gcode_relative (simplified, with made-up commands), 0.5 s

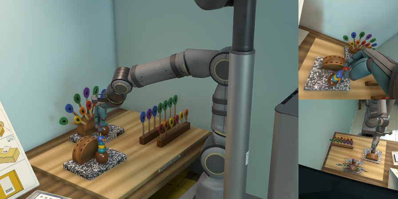R 459 66 168, 10 18 -98, 87 -50 0, 8, tips 13 29 104, 18 49 105, 4 49 106. Base. Camera -407 950 717, 56 -75 -35, -81 -59 -2

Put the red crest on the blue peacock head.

G91 G1 X0.1 Y0.1 Z-5.2 A0.0 B0.0 C0.0 S0.0
